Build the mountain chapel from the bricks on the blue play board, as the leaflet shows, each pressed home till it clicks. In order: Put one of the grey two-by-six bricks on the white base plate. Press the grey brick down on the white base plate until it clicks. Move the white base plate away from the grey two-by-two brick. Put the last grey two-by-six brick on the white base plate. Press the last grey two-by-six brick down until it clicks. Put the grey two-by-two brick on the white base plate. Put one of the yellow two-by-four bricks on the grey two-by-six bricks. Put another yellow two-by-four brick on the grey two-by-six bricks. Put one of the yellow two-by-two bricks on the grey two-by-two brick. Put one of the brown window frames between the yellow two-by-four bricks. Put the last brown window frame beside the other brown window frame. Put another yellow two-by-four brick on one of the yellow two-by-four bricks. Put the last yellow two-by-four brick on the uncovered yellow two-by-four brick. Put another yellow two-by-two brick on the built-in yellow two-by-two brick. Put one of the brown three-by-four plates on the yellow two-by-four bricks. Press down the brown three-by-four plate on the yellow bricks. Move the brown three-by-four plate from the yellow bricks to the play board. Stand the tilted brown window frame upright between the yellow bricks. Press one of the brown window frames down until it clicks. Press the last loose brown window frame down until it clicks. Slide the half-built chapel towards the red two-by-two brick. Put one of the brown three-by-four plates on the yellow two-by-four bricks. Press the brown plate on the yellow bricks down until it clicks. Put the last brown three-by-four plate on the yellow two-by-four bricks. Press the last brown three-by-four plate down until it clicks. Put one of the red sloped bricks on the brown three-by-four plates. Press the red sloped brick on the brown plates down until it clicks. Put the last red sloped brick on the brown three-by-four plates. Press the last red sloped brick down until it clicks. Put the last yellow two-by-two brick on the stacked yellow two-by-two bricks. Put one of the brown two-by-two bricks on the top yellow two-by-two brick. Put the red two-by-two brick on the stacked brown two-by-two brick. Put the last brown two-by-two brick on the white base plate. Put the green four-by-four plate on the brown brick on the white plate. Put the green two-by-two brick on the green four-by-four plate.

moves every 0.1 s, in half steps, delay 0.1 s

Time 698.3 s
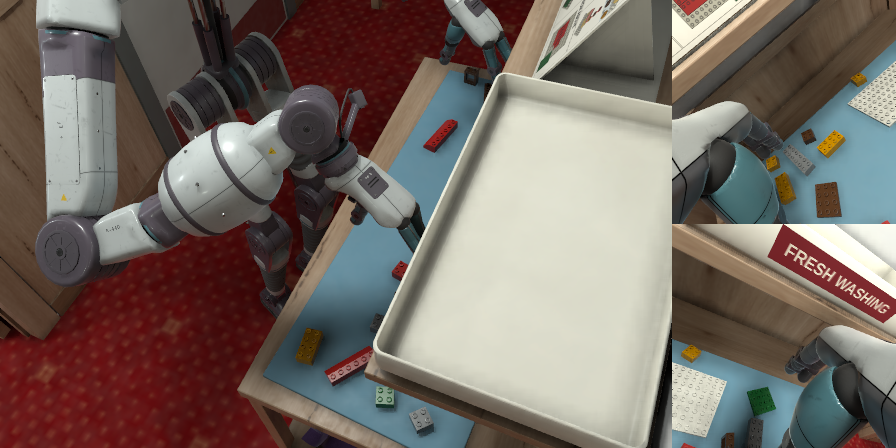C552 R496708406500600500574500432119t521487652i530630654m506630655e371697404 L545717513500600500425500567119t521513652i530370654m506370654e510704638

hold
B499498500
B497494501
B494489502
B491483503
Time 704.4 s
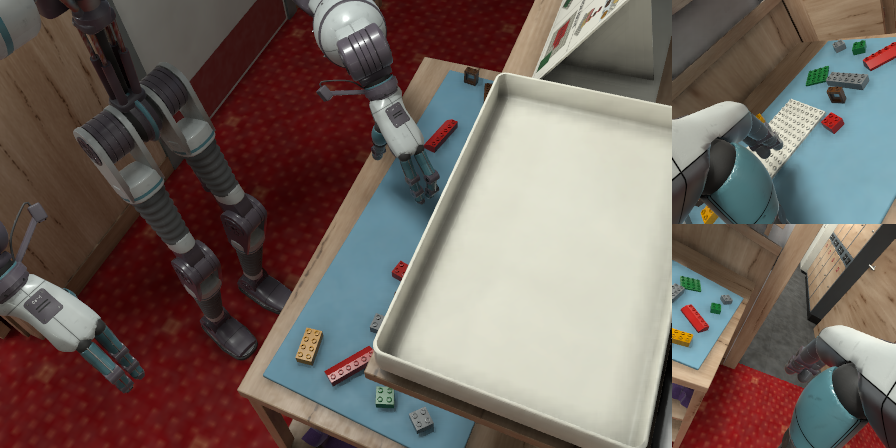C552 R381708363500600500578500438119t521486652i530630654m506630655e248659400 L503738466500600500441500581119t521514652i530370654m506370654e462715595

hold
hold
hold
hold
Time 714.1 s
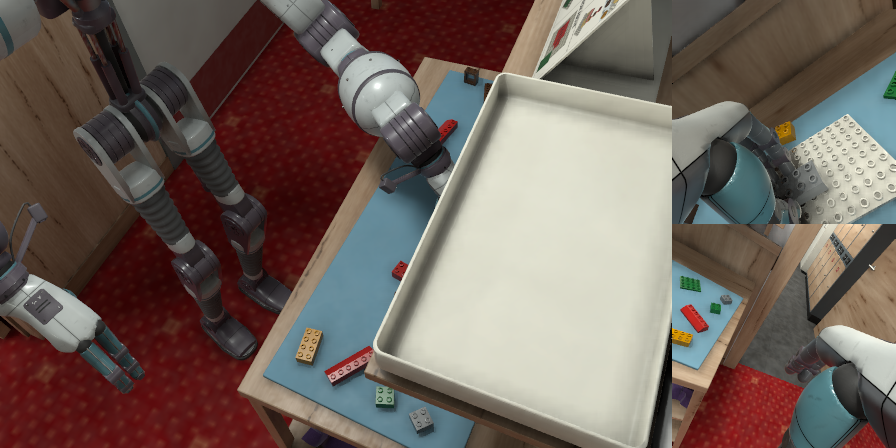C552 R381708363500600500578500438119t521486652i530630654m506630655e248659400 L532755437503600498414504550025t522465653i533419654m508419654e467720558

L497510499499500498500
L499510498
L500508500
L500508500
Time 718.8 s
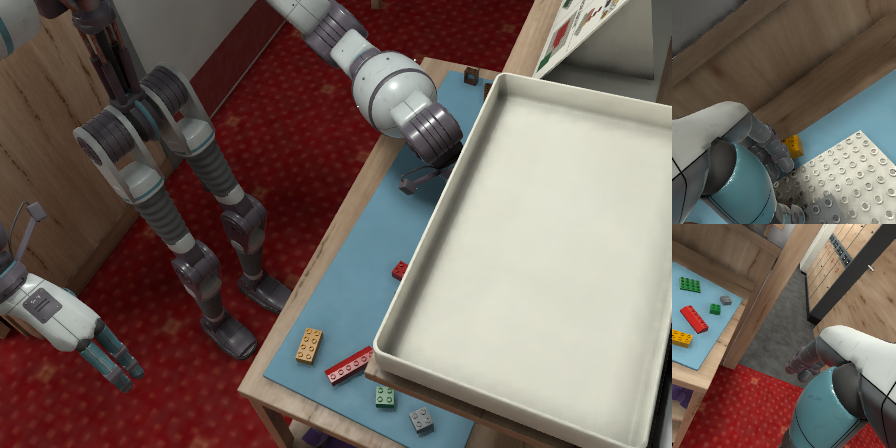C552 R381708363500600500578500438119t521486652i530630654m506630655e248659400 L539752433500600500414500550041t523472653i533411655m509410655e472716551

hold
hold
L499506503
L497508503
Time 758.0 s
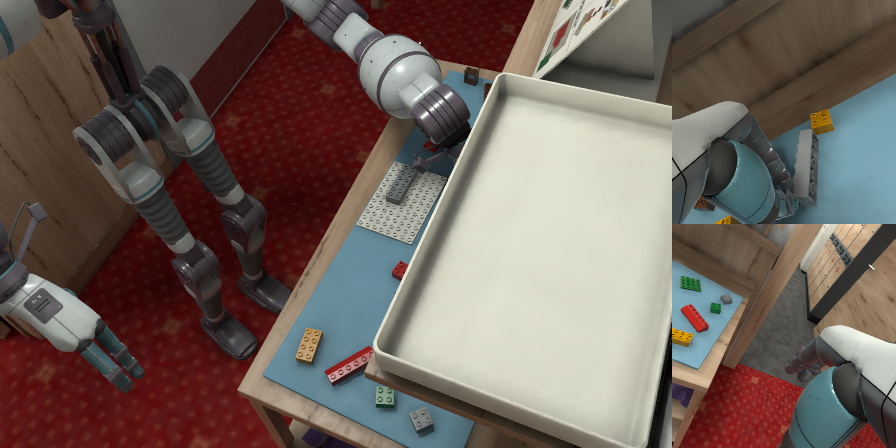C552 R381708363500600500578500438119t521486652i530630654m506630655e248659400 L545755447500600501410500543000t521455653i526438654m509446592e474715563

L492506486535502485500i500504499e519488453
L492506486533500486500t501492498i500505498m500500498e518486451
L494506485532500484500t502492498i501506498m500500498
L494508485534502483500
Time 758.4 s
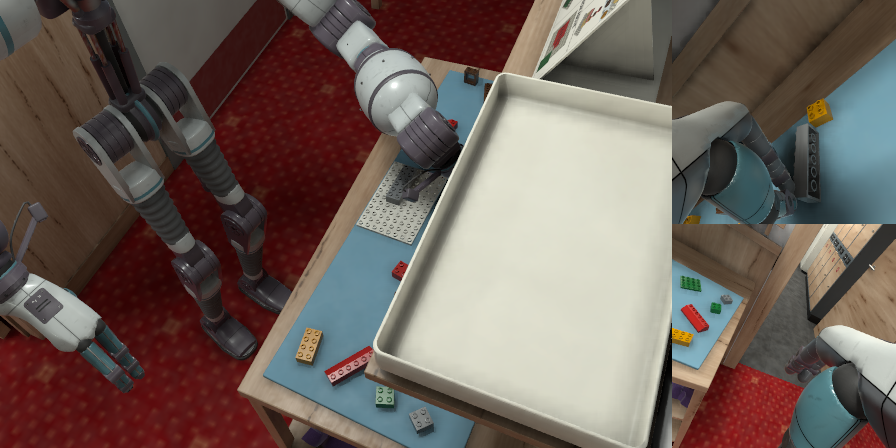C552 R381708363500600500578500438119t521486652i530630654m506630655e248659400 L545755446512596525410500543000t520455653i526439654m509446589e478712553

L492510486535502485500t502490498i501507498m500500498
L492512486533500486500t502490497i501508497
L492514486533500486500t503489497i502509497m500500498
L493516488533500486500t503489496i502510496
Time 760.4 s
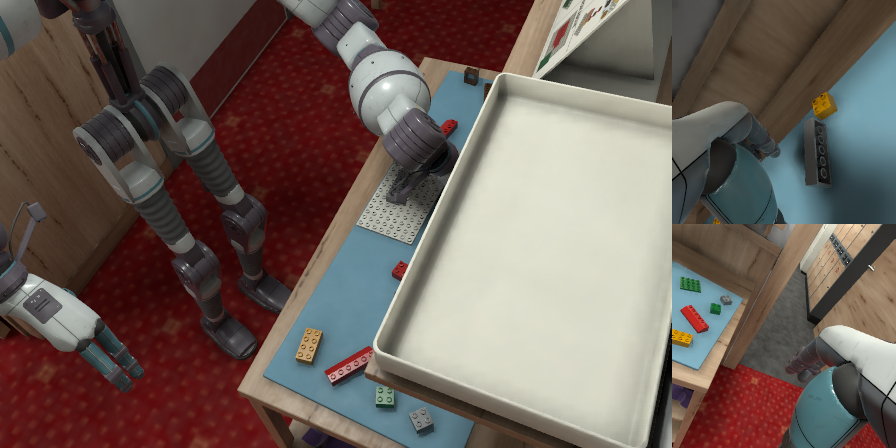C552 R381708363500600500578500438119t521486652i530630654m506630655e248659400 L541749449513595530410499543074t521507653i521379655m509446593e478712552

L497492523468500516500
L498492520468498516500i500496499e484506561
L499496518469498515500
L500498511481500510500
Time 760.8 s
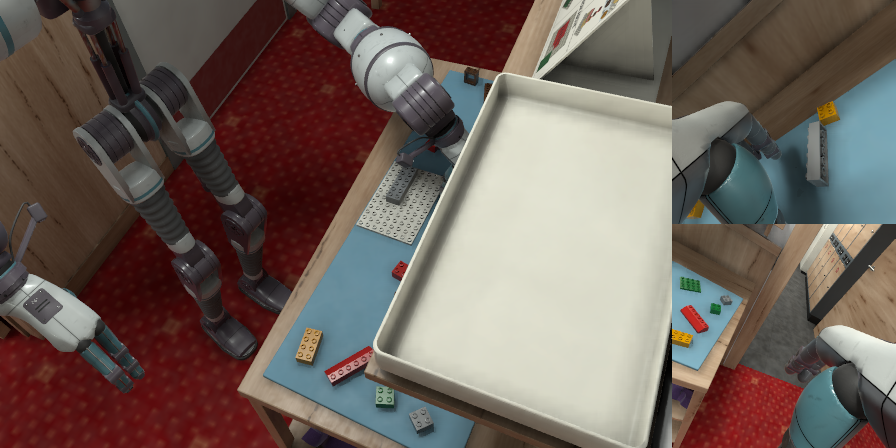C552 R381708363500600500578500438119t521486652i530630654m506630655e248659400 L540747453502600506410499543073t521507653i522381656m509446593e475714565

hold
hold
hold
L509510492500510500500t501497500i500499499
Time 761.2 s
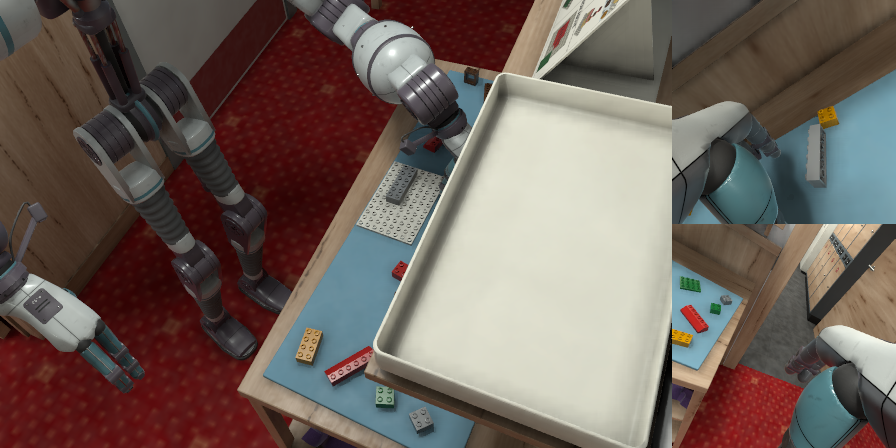C552 R381708363500600500578500438119t521486652i530630654m506630655e248659400 L540747453498600500410498543074t521507653i522379655m509446593e474714569

L521516483499520498500t501494500i500502499
L526520480498524496500t500491500i500505499
L527522478497526497500t500490500i500505498
L527524476497528499500t500489500i500504498
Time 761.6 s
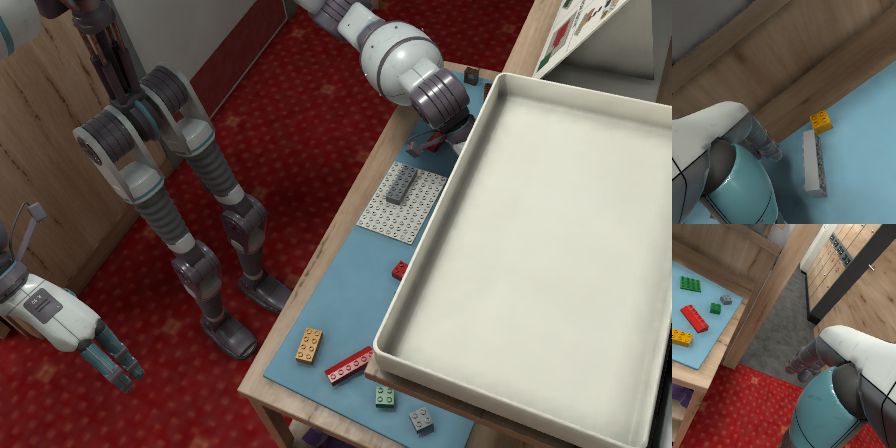C552 R381708363500600500578500438119t521486652i530630654m506630655e248659400 L544750450500600500417500555063t522499653i522385656m509446593e476712569

L527522476497526499500t500489500i500505499
L527522478497526497500t500489500i500507500
L527524478498528496500t500489500i500510500
L527522478498526496500t500490500i500511500
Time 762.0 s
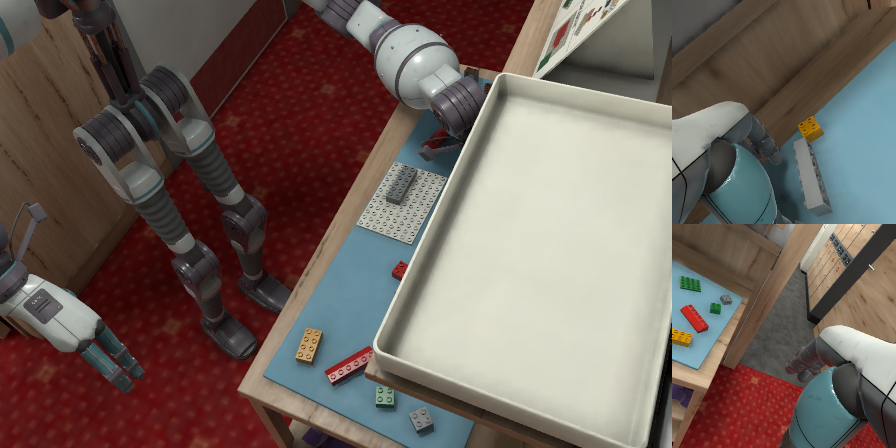C552 R381708363500600500578500438119t521486652i530630654m506630655e248659400 L551755444502600499431502573044t522484653i522394655m509446593e482708566

L524520479497522499500t500491500i500511500
L510520487497514499500t500499500i500511500
L500516494t500499500i500505500
L488512492t500498500i500505500
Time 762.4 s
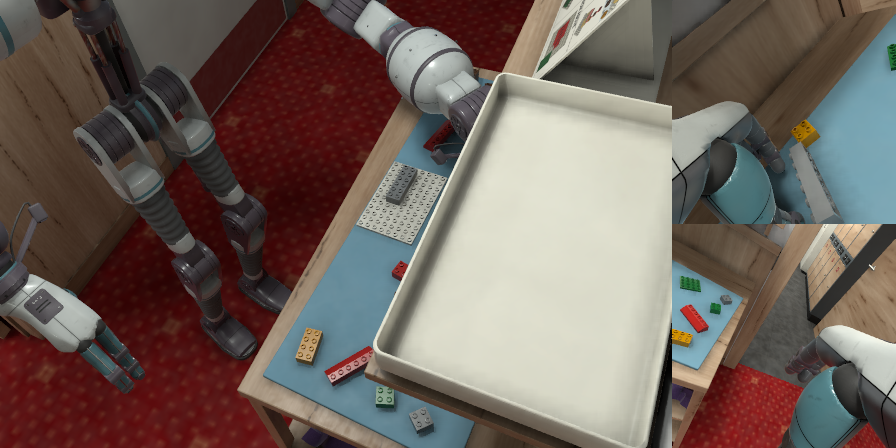C552 R382708363500600500578500438119t521486652i530630654m506630655e248659400 L554759441503600498440503580032t522478653i522407655m509446593e484706564

L484508487
L478506483t500499500
L474502480t501489498i502512498m500500497
L472500479t500501500i500501500m499500500
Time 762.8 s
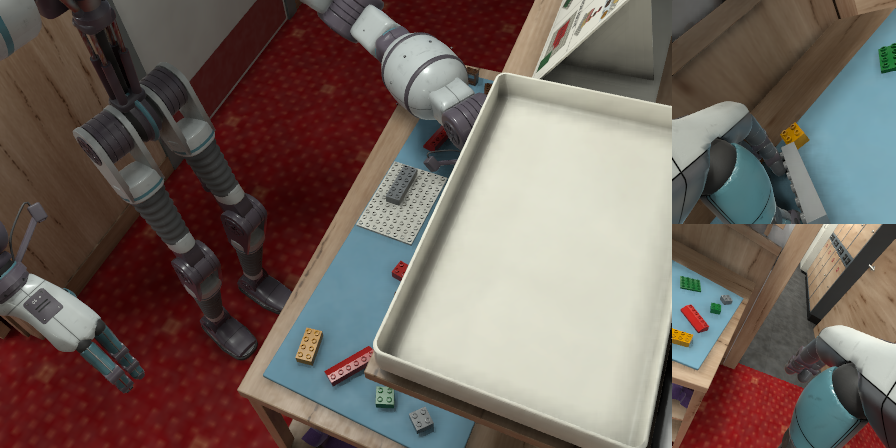C552 R381708363500600500578500438119t521486652i530630654m506630655e248659400 L550760438503600498439504580028t521476653i522410655m509446593e482708562

L473498481t500495499i500505499m500500499
L479492487t500504501i499494501m500500502
L487484490
L490482491m500500501
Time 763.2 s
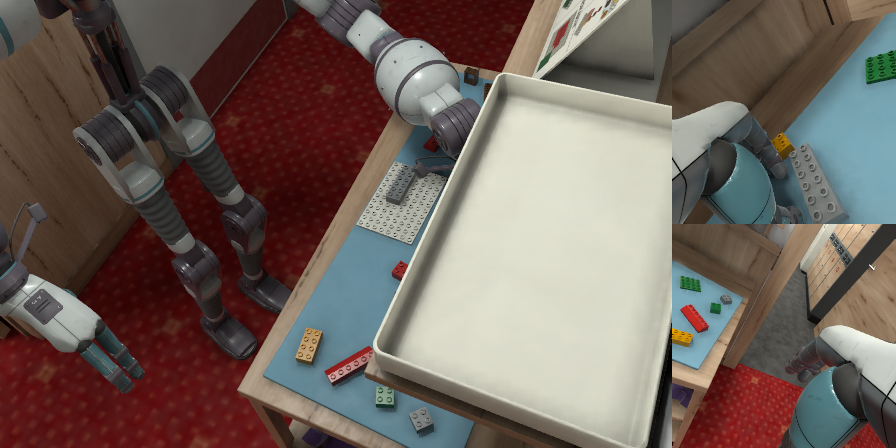C552 R381708363500600500578500438119t521486652i530630654m506630655e248659400 L545758434503600498439504580023t522473653i522413654m509446592e481710560

L487484490t500501500
L485486489
L484486487
L481490486
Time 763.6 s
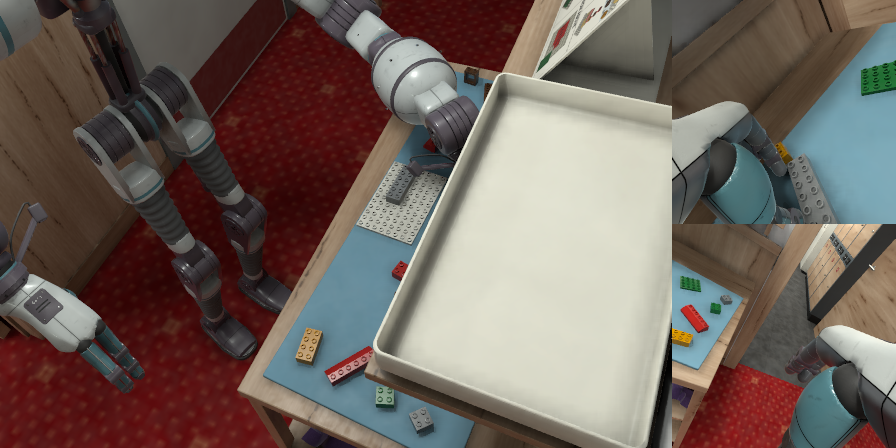C552 R381708363500600500578500438119t521486652i530630654m506630655e248659400 L543755432503600498439504579026t522474653i522410655m509446593e481710560

L481494486
L481496486499500498500
L485496489498500496500
L491492495498500494500
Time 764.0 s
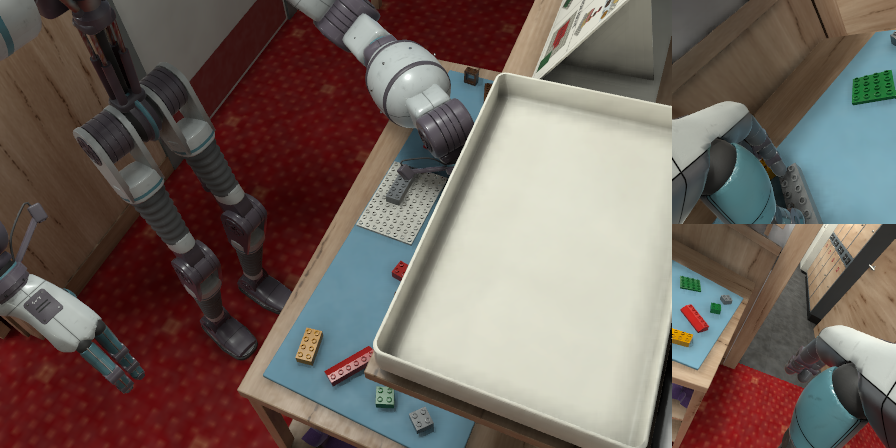C552 R381708363500600500578500438119t521486652i530630654m506630655e248659400 L539753429504600497439504579026t522474653i522410655m509446593e480710558

L497488499496500495500
hold
L501498502499500498500
hold
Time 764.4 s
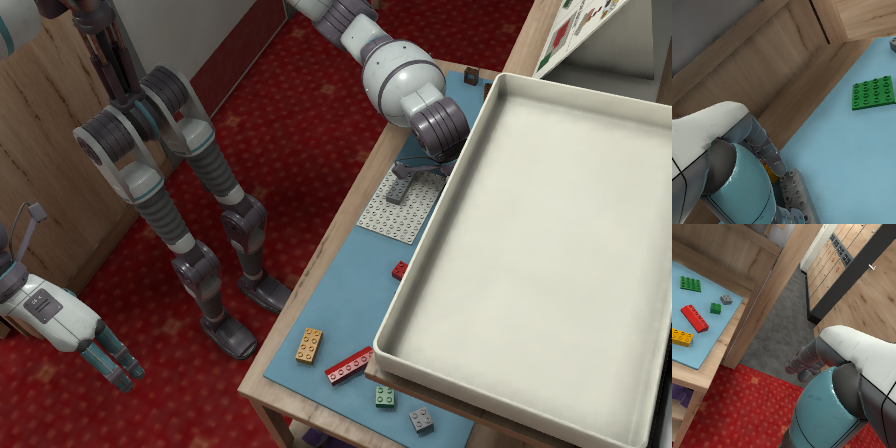C552 R381708363500600500578500438119t521486652i530630654m506630655e248659400 L538752429507600495440508579026t522474653i522410655m509446593e479711559

hold
L500498511502500504500t500502500i500498500
L499496522505500507500t500505500i499495500
L499498529506500508500t500508500i499492500e512488519
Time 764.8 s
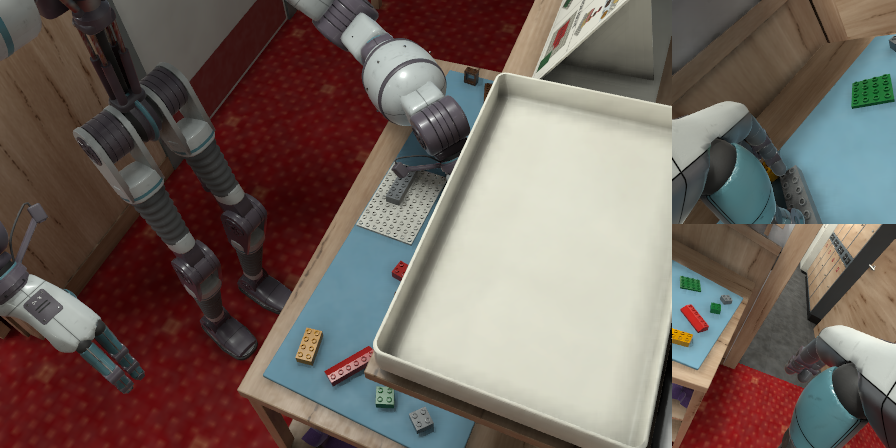C552 R381708363500600500578500438119t521486652i530630654m506630655e248659400 L538752430505600496440506579027t521475653i522409655m509446593e479711559

L498502527504500509500t500510500i499490500e512490519
L500502515502500506500t500511500i500489500
Lt500512500i500489500
L500498500t500512500i500489500
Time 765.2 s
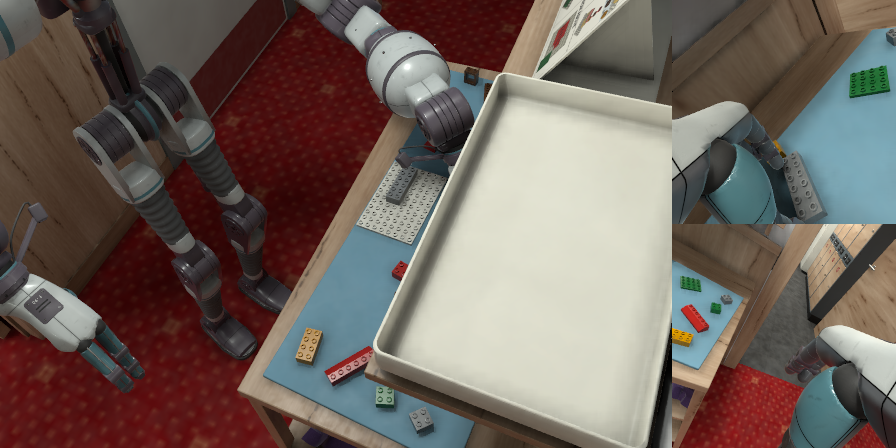C552 R381708363500600500578500438119t521486652i530630654m506630655e248659400 L537752435501600499439501579046t521487653i521397655m509446593e481710563

Lt500511500i500489500
Lt500511500i500489500
Lt500511500i500490500
hold
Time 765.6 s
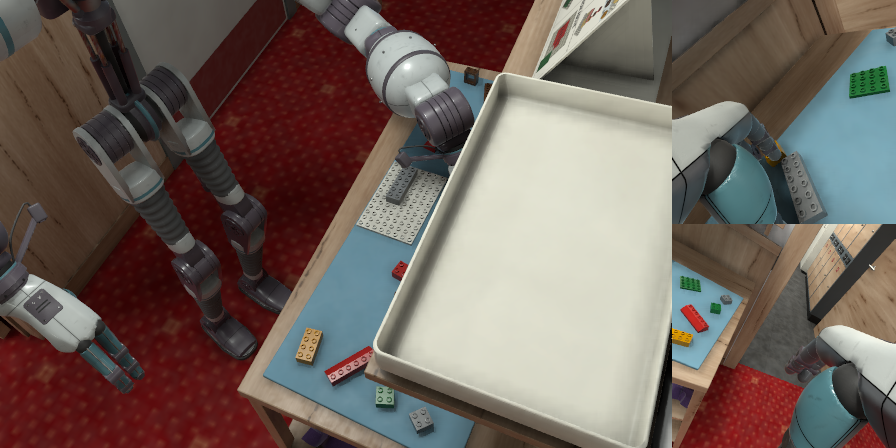C552 R381708363500600500578500438119t521486652i530630654m506630655e248659400 L537752435501600499439501579068t521502653i521382655m509446593e481709563

hold
L501504491
L501512476
L500524470
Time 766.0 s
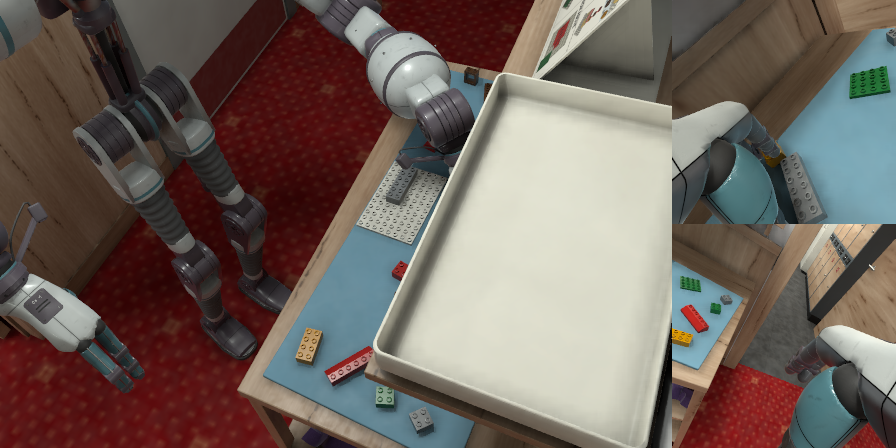C552 R381708363500600500578500438119t521486652i530630654m506630655e248659400 L538752434501600499439501579075t521507653i521377655m509446593e481709562

L500534470
L500536480
L501530491500500500500
L500520500
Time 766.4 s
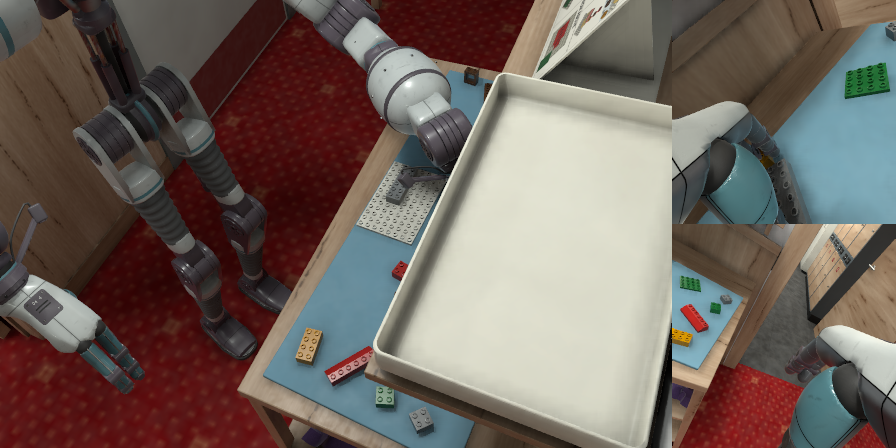C552 R381708363500600500578500438119t521486652i530630654m506630655e248659400 L538760428500600500439500579075t521507653i521377655m509446593e479711556

L498508501
hold
hold
Lt500499500i500499500
Lt500496500i500502500
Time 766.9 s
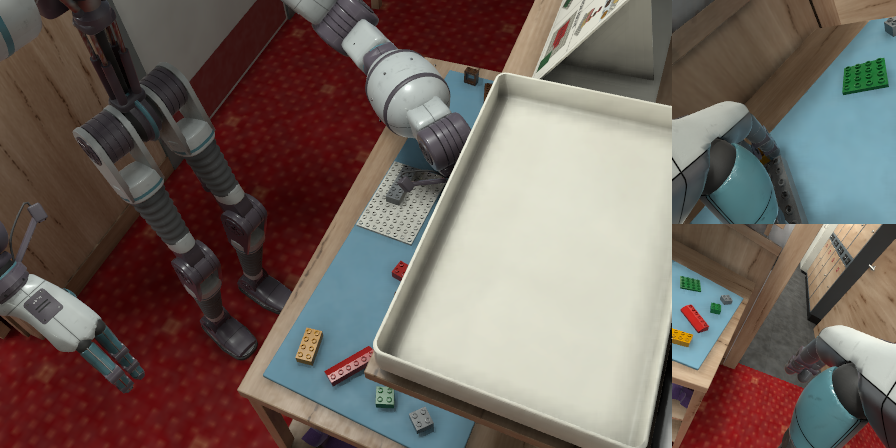C552 R381708363500600500578500438119t521486652i530630654m506630655e248659400 L538761428500600499439501579075t521507653i521377655m509446593e479711556

Lt500495500i500504500
Lt500495500i500502499
Lt500495500i500498498
Lt500495500i500493498
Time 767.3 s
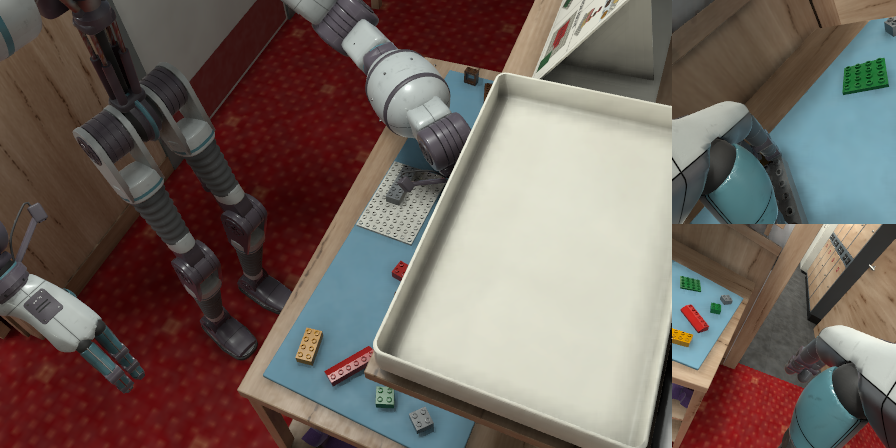C552 R381708363500600500578500438119t521486652i530630654m506630655e248659400 L538761428500600499439501579066t522502653i521385657m509446593e479711556

Lt500492501i500501500m500500499
Lt500478501i501519502m500500496
Lt500499500i500500499m499500500
Lt500494500i500504501m500500501
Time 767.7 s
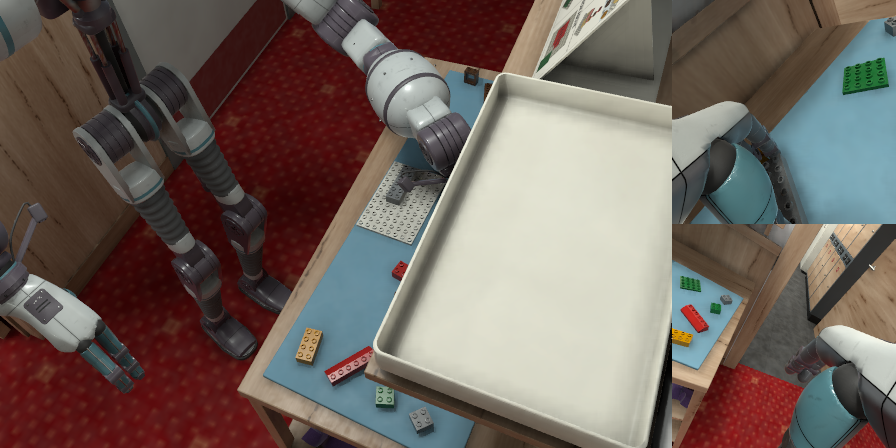C552 R381708363500600500578500438119t521486652i530630654m506630655e248659400 L538761428500600499439501579060t521495654i521384656m509446591e479711556

Lt501480499i501517502m500500498
Lt501467498i502533502
Lt502467497i503534501m500500496
Lt502466497i503535500m500500496
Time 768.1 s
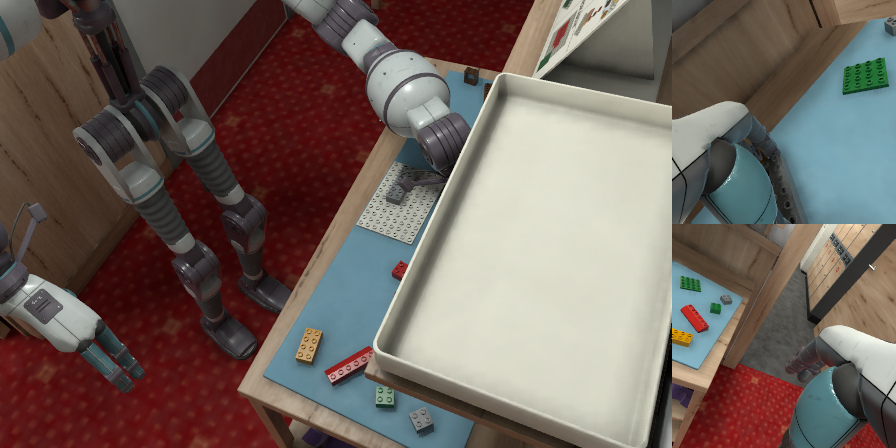C552 R381708363500600500578500438119t521486652i530630654m506630655e248659400 L538761428500600499439501579058t521493654i521383656m508446589e479712556

Lm500500496
L498490505500506500500m500500496
L493476514500514500500i502533500m500500496
L485472526500524500500
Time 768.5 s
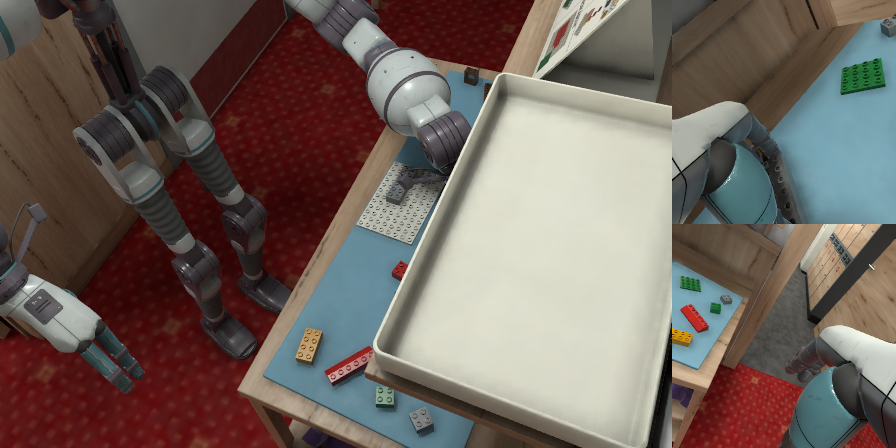C552 R381708363500600500578500438119t521486652i530630654m506630655e248659400 L537759429501600499442501581058t521494654i522385656m508446584e479711556

L476480541501532502500m500500496
L472490551501536502500
L471494554501538502500
L469496554499538503500m500499498
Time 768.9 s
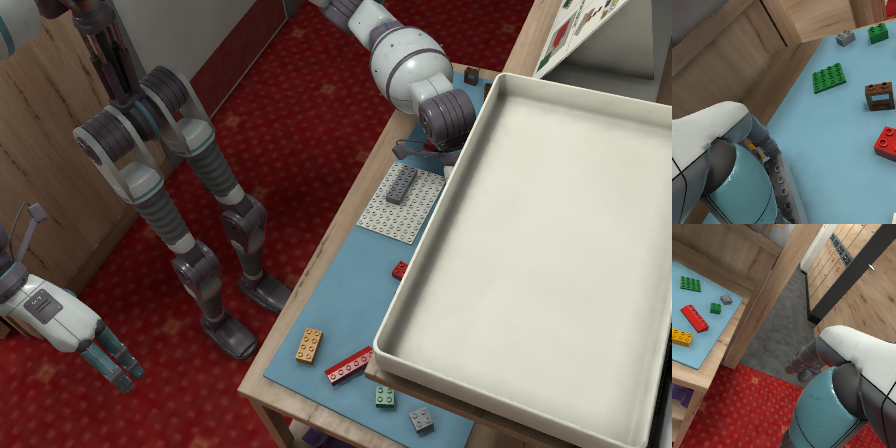C552 R381708363500600500578500438119t521486652i530630654m506630655e248659400 L531756439501600500466500594058t522494654i522385656m508446580e484706571

L469494554499538503500
L470496556499538503500
L470496556501538502500
L470496556502538504500
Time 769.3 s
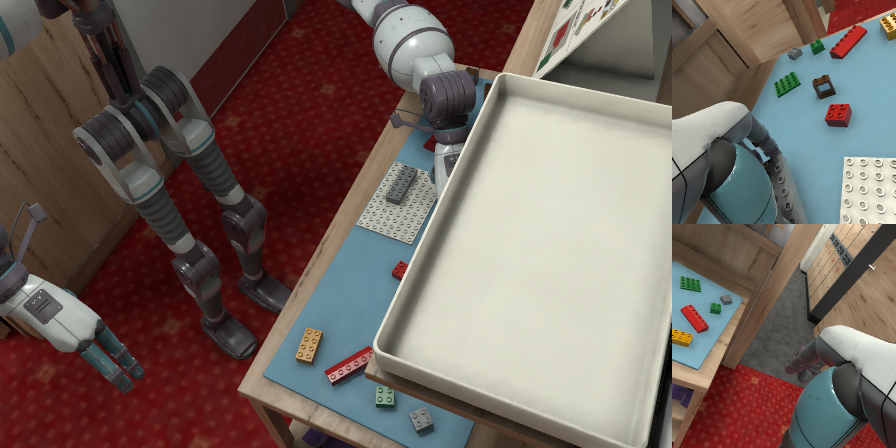C552 R381708363500600500578500438119t521486652i530630654m506630655e248659400 L524754451501600499494501600059t522494654i522385656m508445578e486700584

L470494556500538504500
L470494556499538503500
L469494554501536502500
L469496554502536504500
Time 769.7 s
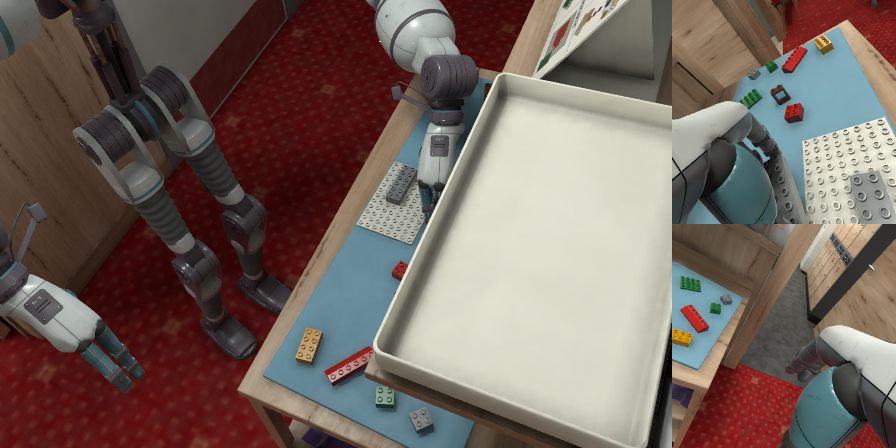C552 R381708363500600500578500438119t521486652i530630654m506630655e248659400 L519753462501600499518501598059t522494654i522385656m508445578e487696591

L469500554502538504500
L474506546501534502500
L482512534501528502500
L489512520501520502500t503465497i501532500
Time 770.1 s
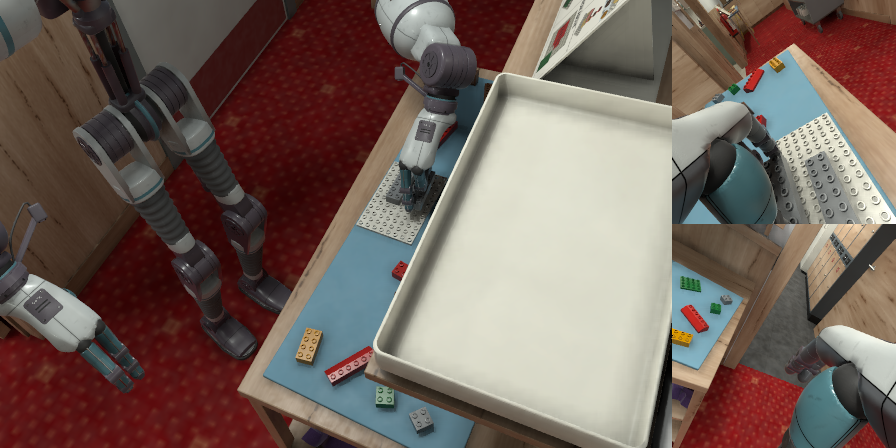C552 R381708363500600500578500438119t521486652i530630654m506630655e248659400 L512754472501600499542501591059t522494654i522385656m508445578e488691598

hold
L500502500
hold
L500500500501500502500
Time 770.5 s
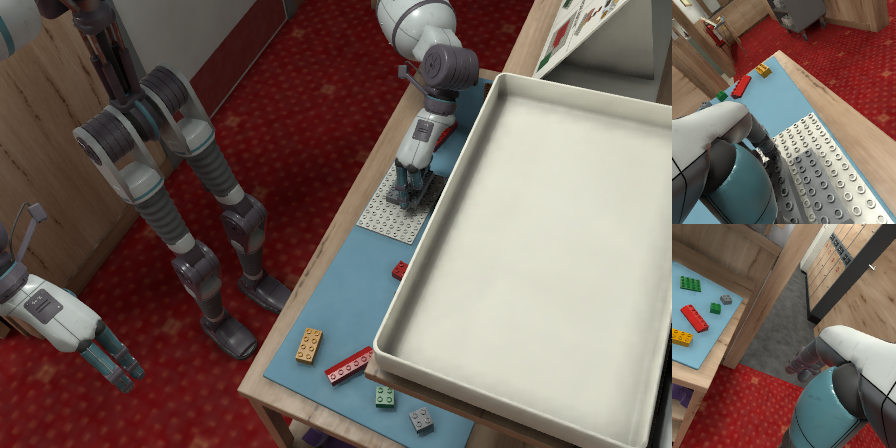C552 R381708363500600500578500438119t521486652i530630654m506630655e248659400 L511755474500600499548501588059t522494654i521385656m508445578e488691599

L499502503
L497508508502500499500
L497510512
L495510513502502499500
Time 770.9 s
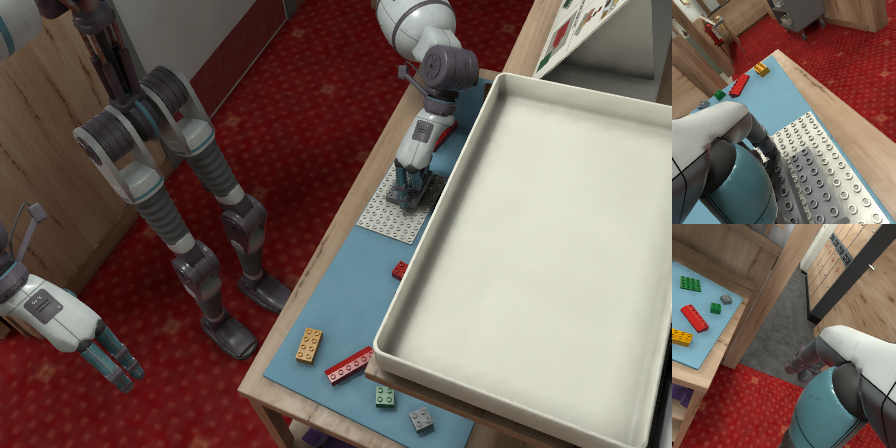C552 R381708363500600500578500438119t521486652i530630654m506630655e248659400 L511756475500600500548500588059t522494654i520385656m508445578e487691599

L495510509
L495510504
L498508501
L500508500
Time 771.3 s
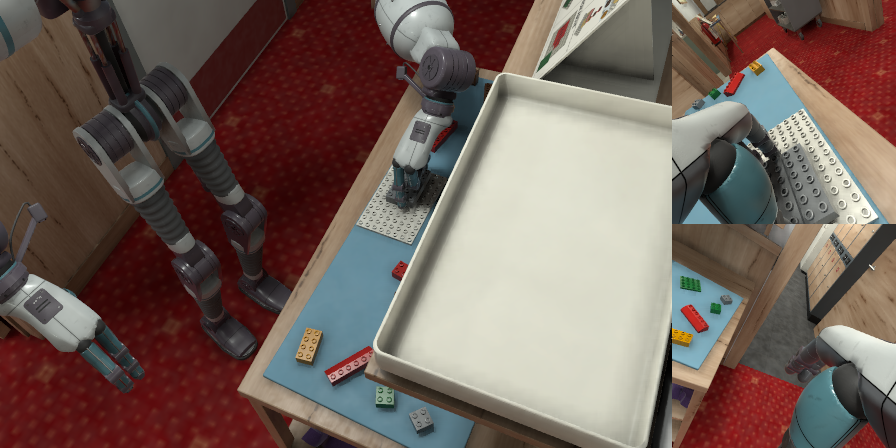C552 R381708363500600500578500438119t521486652i530630654m506630655e248659400 L510758476500600501549499587059t522494654i520385656m508445578e487691600

L500508500
L500510500
L500510500t501465496
hold
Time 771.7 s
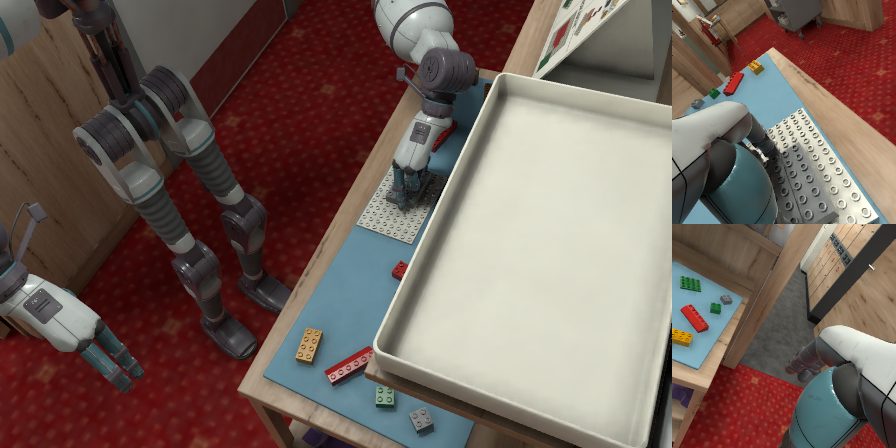C552 R381708363500600500578500438119t521486652i530630654m506630655e248659400 L510759476500600501549500587059t523494654i520385656m508445578e487691600

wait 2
Lt500467497i503531500
L500502500t500484500i502515502
L500496500t500501500i500500501
L500494500i500500501
L499494498t500501500i500501500
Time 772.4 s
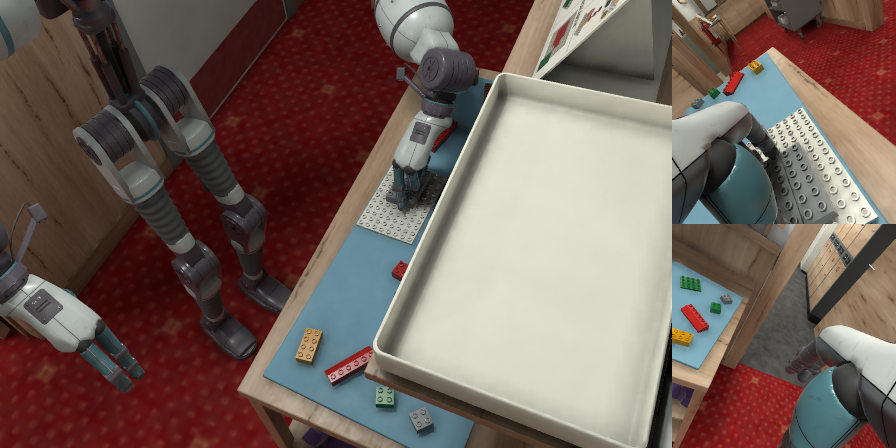C552 R381708363500600500578500438119t521486652i530630654m506630655e248659400 L510758476500600501549500587062t522495654i520382656m508445578e487691600

L500492500i500501500
L500488500t500501500
L500480500t500503500i500494498m500500502
L500472500t500507500i501489497m500501507
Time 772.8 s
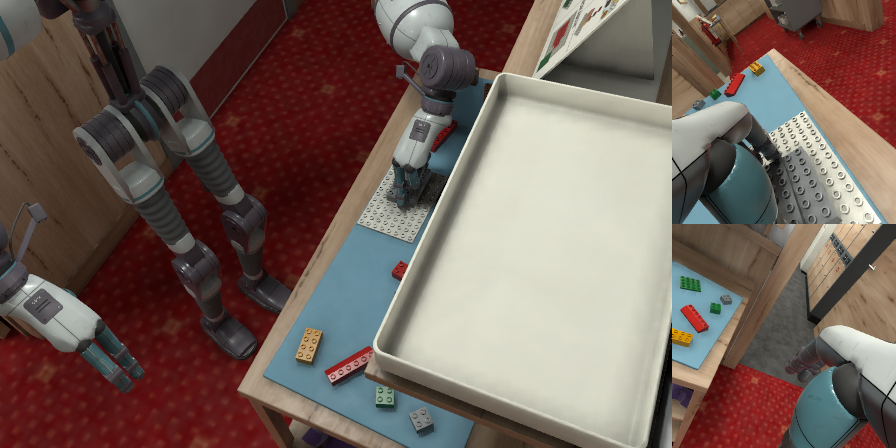C552 R381708363500600500578500438119t521486652i530630654m506630655e248659400 L510757476500600501549499587063t522498653i520384656m508445578e487691601

L498472496498500501500t500508500i501488497
L495476489496500502500t499505500i500491498m500500507
L487484475491500504500i500496499m500500507
L481488460484500509500i500501500m500500507
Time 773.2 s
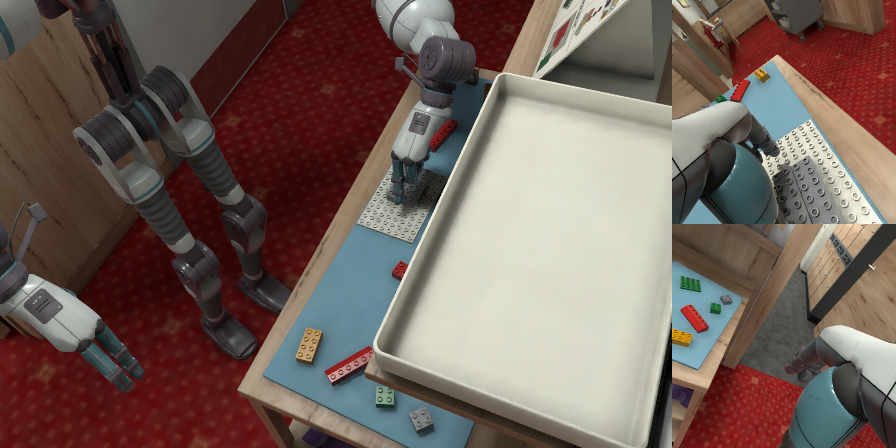C552 R381708363500600500578500438119t521486652i530630654m506630655e248659400 L510751475500600499549501587075t522506653i521376654m508446585e488689601

L477492451481500510500
L478494453481500510500i500502500
L483498464486500508500i500502500m500500501
L488504477492500506500
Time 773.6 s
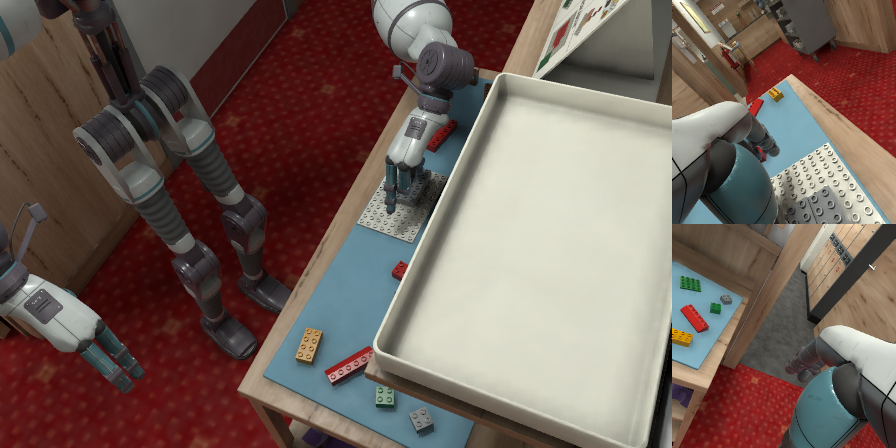C552 R381708363500600500578500438119t521486652i530630654m506630655e248659400 L504749464492599486548517586074t521506653i521377654m508446592e485695596

L495510489494500502500
L498518496
L500518500
L500518500t500499500
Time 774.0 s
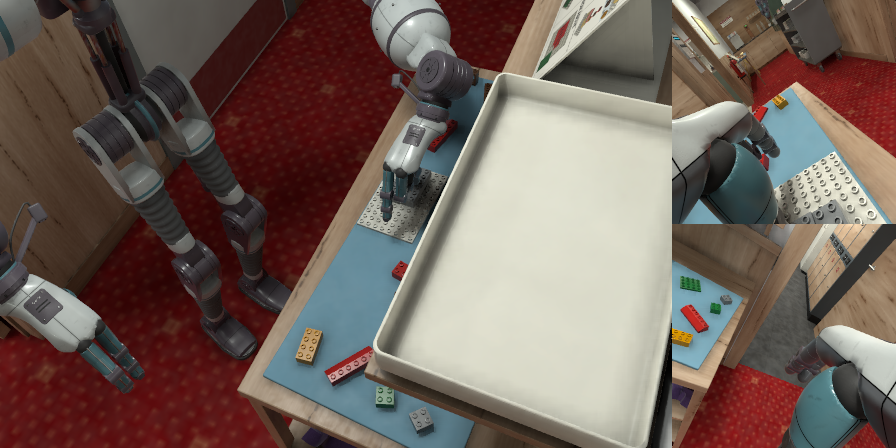C552 R381708363500600500578500438119t521486652i530630654m506630655e248659400 L503750462490598482548520585074t522507653i521379655m508446593e484697595

L498526501
L499532503t499498500
L501536502
L501540502
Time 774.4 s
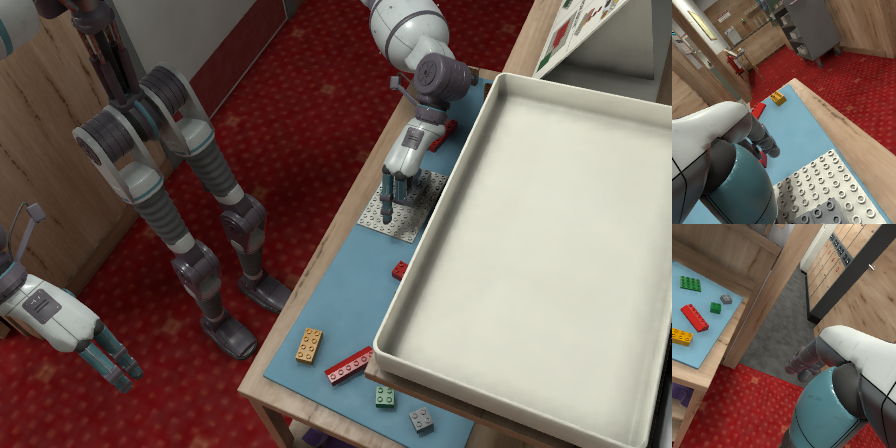C552 R381709363500600500578500438119t521486652i530630654m506630655e248659400 L503752462492599485548516586075t521507653i521379655m508446593e485697594

L501544502t500497500
L502546504
L500546504t500497501
L500542504
